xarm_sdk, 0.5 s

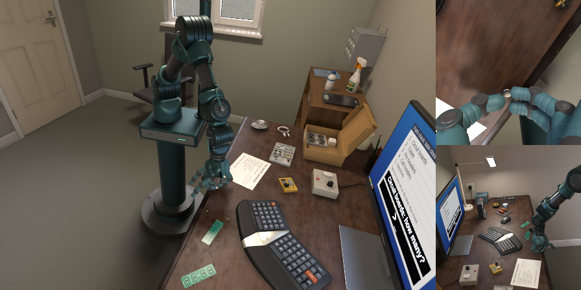R 439 367 7, 2 1 -100, 41 -91 0, 5, tips 0 -14 128, 35 96 134, 12 10 131, -12 8 130, -35 96 134. Camera 1129 476 699, -81 -13 -57, -21 98 6
arm.set_servo_cartesian([438.5, 367.5, 6.7, -179.8, -1.0, 23.9])
arm.set_gripper_position(35)
arm.move_thumb(0.0, -14.1, 128.2)
arm.move_index(34.5, 95.7, 134.2)
arm.move_middle(11.5, 10.3, 130.8)
arm.move_ring(-11.5, 8.2, 129.9)
arm.move_little(-34.5, 95.7, 134.2)

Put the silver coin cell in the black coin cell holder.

arm.set_servo_cartesian([480.9, 363.0, 32.6, -177.5, -12.1, 8.5])
arm.set_gripper_position(0)
arm.move_thumb(0.0, -11.1, 127.2)
arm.move_index(34.5, 86.8, 140.6)
arm.move_middle(11.5, 6.4, 129.1)
arm.move_ring(-11.5, 7.9, 129.9)
arm.move_little(-34.5, 86.8, 140.6)
